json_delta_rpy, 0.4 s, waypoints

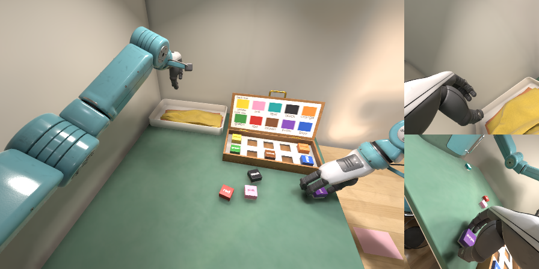R 457 -320 23, 14 0 -99, -5 100 0, 47, tips 15 16 124, 21 77 126, 4 78 125. L 781 87 193, 33 -4 -94, -94 10 -33, 33, tips 15 -23 124, 21 -71 125, 4 -71 125. Base. Head 0 40. Camera 174 0 460, 76 0 -64, 0 -100 0

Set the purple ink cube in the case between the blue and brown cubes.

{"right": {"position": {"x": 0.1, "y": 0.2, "z": 0.2}, "grip": 0.36, "thumb": {"thumb_x": 0.0, "thumb_y": 7.0, "thumb_z": 0.0}, "index": {"index_x": 0.0, "index_y": -5.0, "index_z": 0.0}, "middle": {"middle_x": 0.0, "middle_y": -5.0, "middle_z": 0.0}}, "left": {"position": {"x": 0.2, "y": -0.1, "z": -0.2}, "thumb": {"thumb_x": 0.2, "thumb_y": 0.2, "thumb_z": 0.0}, "index": {"index_x": 0.0, "index_y": -0.1, "index_z": 0.0}, "middle": {"middle_x": 0.0, "middle_y": -0.1, "middle_z": 0.0}}, "head": {"pan": 0.1, "tilt": 0.0}}
